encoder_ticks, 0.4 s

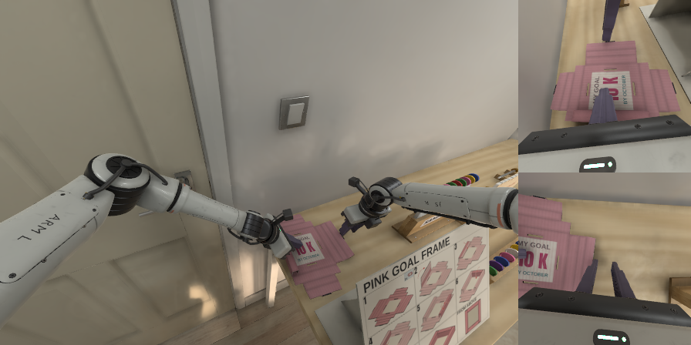R joints 90 28 -126 66 -81 44 13, 620 -235 37, 25 5 -97, 41 -91 6, 33. L joints 83 13 -128 80 -133 12 51, 542 -57 19, 36 -56 -74, -85 -53 0, 0. Torso joints 387. Base. Camera 154 15 611, 79 14 -60, 17 -99 0
3076,2366,613,2799,1125,2554,2198,33,2998,2198,591,2964,537,2182,2625,0,387,0,0,2048

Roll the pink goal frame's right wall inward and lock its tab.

3110,2358,622,2876,1042,2592,2308,34,2991,2184,576,2945,550,2176,2625,0,387,0,0,2048
